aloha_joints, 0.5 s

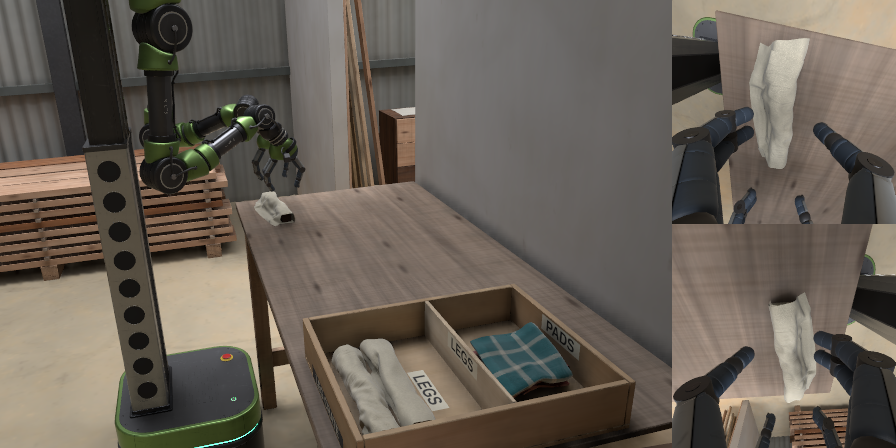R joints -28 -14 127 -11 -76 -155, 389 -66 123, -3 10 -99, -100 -6 3, 65, tips 0 -42 146, 12 40 147, -12 41 147. L joints -27 -17 129 -16 -76 -146, 376 85 118, -2 -11 -99, 100 9 -3, 66, tips 0 42 146, 12 -41 147, -12 -41 147. Torso joints 727. Base. Camera 101 -1943 685, 22 91 -35, 97 -25 -4
[-0.475, -0.299, 2.251, -0.271, -1.333, -2.556, 0.52, 0.000, 0.042, 0.146, 0.012, -0.041, 0.147, -0.012, -0.041, 0.147, -0.481, -0.241, 2.220, -0.188, -1.328, -2.699, 0.52, 0.000, -0.042, 0.146, 0.012, 0.040, 0.147, -0.012, 0.041, 0.147, 0.727, 0.000, 0.000, 0.000]

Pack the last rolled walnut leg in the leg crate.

[-0.434, -0.347, 2.178, -0.269, -1.213, -2.541, 0.53, 0.000, 0.042, 0.146, 0.012, -0.041, 0.147, -0.012, -0.041, 0.147, -0.595, -0.212, 2.086, -0.232, -1.239, -2.618, 0.52, 0.000, -0.042, 0.146, 0.012, 0.040, 0.147, -0.012, 0.041, 0.147, 0.727, 0.000, 0.000, 0.000]
